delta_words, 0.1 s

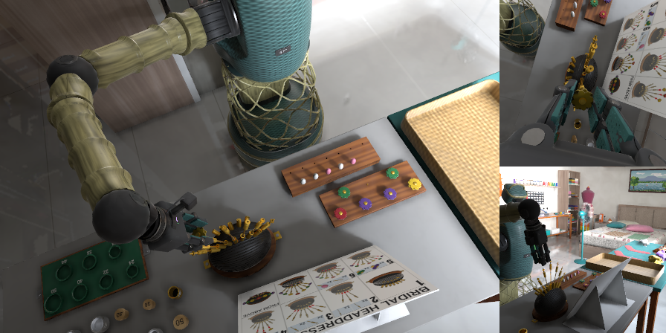R -212 707 177, 27 96 10, 35 0 -94, 33. Base. Camera 1001, -12 90 43, 99 13 0

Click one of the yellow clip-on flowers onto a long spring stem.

R down 17 near 2 tipright 1 close 10 B500500500
